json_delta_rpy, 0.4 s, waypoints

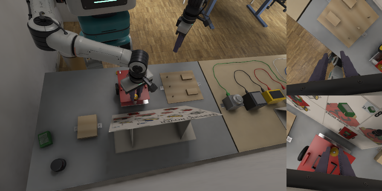R 522 18 112, 0 1 -100, 20 -98 -1, 25. L 340 331 183, 0 0 -100, 62 -78 0, 38. Base. Camera 813 -123 736, -40 25 -88, 37 93 10

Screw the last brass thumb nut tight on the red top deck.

{"right": {"position": {"x": 0.6, "y": -0.7, "z": -1.0}, "rotation": {"roll": -0.5, "pitch": 0.1, "yaw": -51.9}, "grip": 0.00}, "left": {"position": {"x": 0.1, "y": 0.0, "z": 0.0}}}
